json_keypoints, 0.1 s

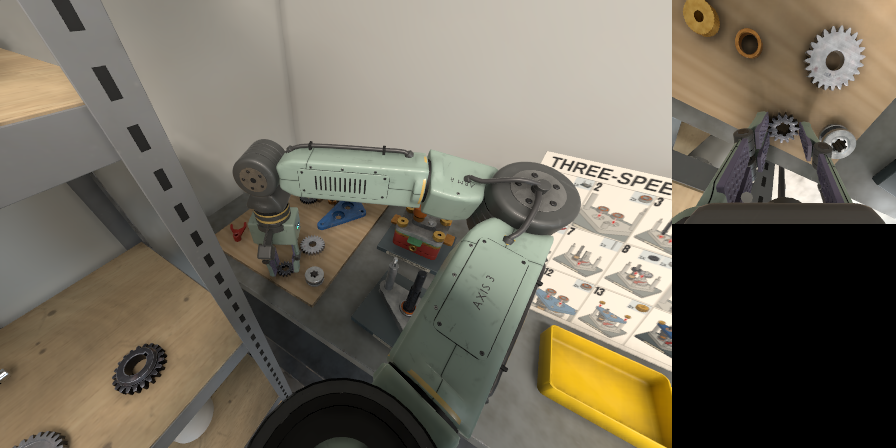R 571 137 40, 0 0 -100, 1 -100 0, 37. Base. Head 3 44. Camera 238 4 492, 72 4 -69, 5 -100 0
{"arm": {"points": [571.8, 137.2, 159.8, 571.2, 165.6, 39.7, 571.7, 108.6, 39.8]}, "base": [0.0, 0.0, 0.000], "head": [0.054, 0.766]}

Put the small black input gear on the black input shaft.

{"arm": {"points": [569.2, 129.1, 194.7, 567.6, 153.5, 74.7, 570.2, 104.4, 74.8]}, "base": [-0.1, -0.1, 0.000]}
